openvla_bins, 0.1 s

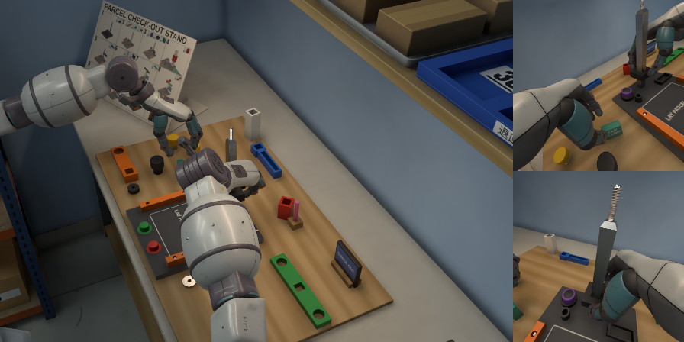R -59 50 1403, -18 44 88, 90 -29 33, 46, tips 22 24 153, 30 90 154, 6 90 154. L -211 -60 1540, 7 89 45, -98 14 -11, 33, tips 21 -31 153, 30 -85 155, 6 -85 155. Base. Camera 1057, 3 -76 -65

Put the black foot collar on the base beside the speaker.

127 135 133 128 128 128 67 128 128 128 128 128 128 128 128 128 128 128 128 128 128 128 71 128 128 128 128 128 128 128 128 128 128 128 128
